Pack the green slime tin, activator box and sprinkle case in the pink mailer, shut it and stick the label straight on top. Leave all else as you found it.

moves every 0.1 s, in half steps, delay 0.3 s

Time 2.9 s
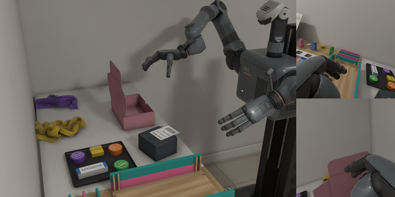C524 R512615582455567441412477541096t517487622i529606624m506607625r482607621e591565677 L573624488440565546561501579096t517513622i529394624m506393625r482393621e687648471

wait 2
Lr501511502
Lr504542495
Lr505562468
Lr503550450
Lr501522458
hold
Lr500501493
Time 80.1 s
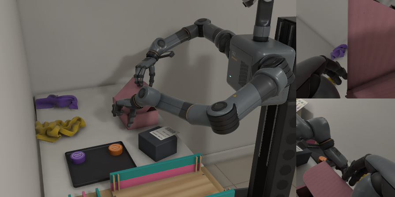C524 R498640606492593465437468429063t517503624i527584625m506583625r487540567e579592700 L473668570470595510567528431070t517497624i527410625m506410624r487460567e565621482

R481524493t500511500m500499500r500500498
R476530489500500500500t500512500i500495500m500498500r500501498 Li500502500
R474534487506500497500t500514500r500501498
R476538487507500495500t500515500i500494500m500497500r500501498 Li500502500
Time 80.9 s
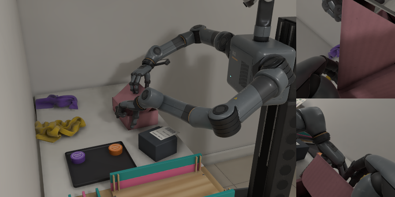C524 R492649603491593464437466430055t517508624i527581624m506578624r487541562e573601698 L477669572470595510568528432070t517496623i528410625m506410624r487460567e566623482

R526530513502500498500r500500499
R528518512509498493500i500499500r500501498
R528516510513498488500t499504500m500496500
R521518507514500486500t499502500r500500501 Li500499500
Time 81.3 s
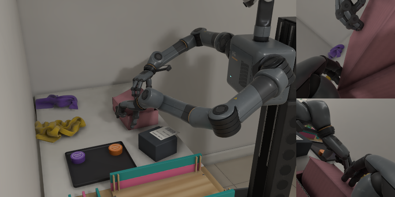C524 R495656605489592463437465431056t518508624i527579625m506583624r487541561e576605700 L477669572470595510567528432070t517496623i527411625m506410624r487460567e566623482

R515524506513500488500t500501500i500503500m500499500
R511528507509500491500t500498500i500504500m500502500r500499506
R509522505505500495500
R504510501i500502500r500499505
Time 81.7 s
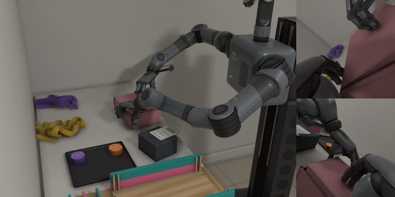C524 R500660607497596471435476428052t517512624i526579625m506582624r487541561e575599699 L477669572470595510567528431070t517496623i527411625m506410624r487460567e566623482

Rm500499501
Rm500498501r500500501
Rm500497501
hold
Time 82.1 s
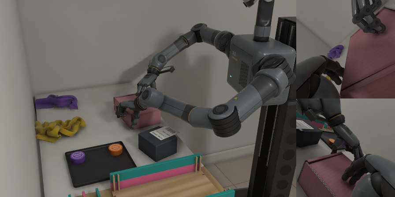C524 R501662607497596473435478428057t517510624i527583625m506585624r487540567e575599699 L477669572470595510567528431070t517496623i527410625m506410624r487460567e566623482

hold
Rm500497501 L498500500
hold
Rm500496502
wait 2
R504488501501498496500t500506500i499494500m500494500 L489480495t500494500i499505500m500506500
R503468504t500511500i499489500m500489499 L483458490500498500500t500488500i499511500m500511500
R480462505506490503500t500512500i499488500m500487499 L490434485500496502500t500488500i499512500m500512500e494456485
R457472508512482511500t500510500i500495500m500494500 L510424483501492504500t500496500i500502500m500502500e507464475
